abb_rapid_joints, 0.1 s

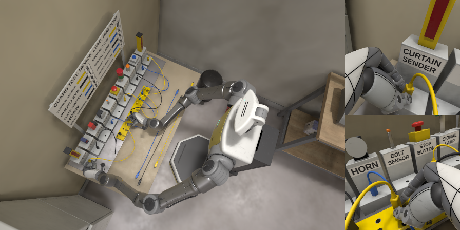R joints 38 9 -75 67 -31 -60 156, 686 89 61, 56 53 -64, 76 -64 14, 1, tips 17 39 134, 17 63 136, 7 48 68, -11 46 61. L joints 33 49 -56 55 -3 -6 135, 779 444 64, 46 -53 -71, -76 -65 -2, 2, tips 16 -37 134, 17 -61 135, 7 -49 68, -11 -47 60. Torso joints 871. Base. Camera 341 439 1580, 4 -34 -94, -91 -40 10
T_ROB_R: MoveAbsJ [38.0,9.4,-75.0,67.0,-30.8,-60.5,156.4], vmax, fine, tool0;
T_ROB_R: g_MoveTo 0.6;
T_ROB_R: Set_thumb [16.7,39.0,133.6];
T_ROB_R: Set_index [16.9,63.3,136.2];
T_ROB_R: Set_middle [7.2,48.2,68.0];
T_ROB_R: Set_ring [-10.8,46.2,60.6];
T_ROB_L: MoveAbsJ [32.5,48.8,-56.4,55.3,-2.8,-5.9,135.2], vmax, fine, tool0;
T_ROB_L: g_MoveTo 1.8;
T_ROB_L: Set_thumb [16.3,-37.0,133.9];
T_ROB_L: Set_index [17.4,-61.4,135.3];
T_ROB_L: Set_middle [6.7,-48.5,68.1];
T_ROB_L: Set_ring [-10.6,-46.8,60.2];
Set_torso [870.6];
Set_base [0.0,0.0,0.0];

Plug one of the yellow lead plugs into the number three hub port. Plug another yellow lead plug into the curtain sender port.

T_ROB_R: MoveAbsJ [38.1,10.0,-74.0,69.9,-30.0,-62.0,154.2], vmax, fine, tool0;
T_ROB_R: g_MoveTo 0.0;
T_ROB_R: Set_thumb [20.0,70.6,118.9];
T_ROB_R: Set_index [24.1,28.0,118.4];
T_ROB_R: Set_middle [7.1,47.7,68.4];
T_ROB_R: Set_ring [-10.8,45.5,60.9];
T_ROB_L: MoveAbsJ [32.4,48.7,-56.2,55.3,-2.9,-5.9,135.1], vmax, fine, tool0;
T_ROB_L: g_MoveTo 0.0;
T_ROB_L: Set_thumb [20.2,-69.7,119.0];
T_ROB_L: Set_index [23.8,-29.2,118.4];
T_ROB_L: Set_middle [6.7,-48.0,68.4];
T_ROB_L: Set_ring [-10.6,-46.1,60.6];
Set_base [0.0,-0.1,0.0];
